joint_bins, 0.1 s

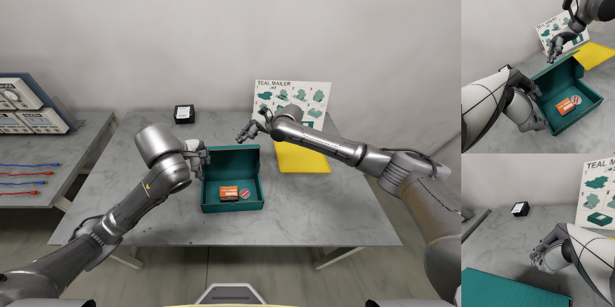R joints 51 42 -60 95 64 -44 75, 687 -41 223, -26 69 -68, 95 7 -29, 0, tips 18 47 133, 27 57 136, 6 54 134, -11 45 64. L joints 26 23 -37 140 20 -111 61, 487 89 292, -9 -20 -98, -99 7 8, 49, tips 13 -18 134, 25 -84 136, 7 -84 136, -11 -84 131. Torso joints 902. Base. Head 0 49. Camera 133 1 777, 65 0 -76, 0 -100 0

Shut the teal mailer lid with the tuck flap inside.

123 123 128 118 136 136 119 0 128 128 128 128 128 128 128 128 128 128 128 128 148 133 119 118 141 126 146 121 128 128 128 128 128 128 128 128 128 128 128 128 128 128 128 128 128 128
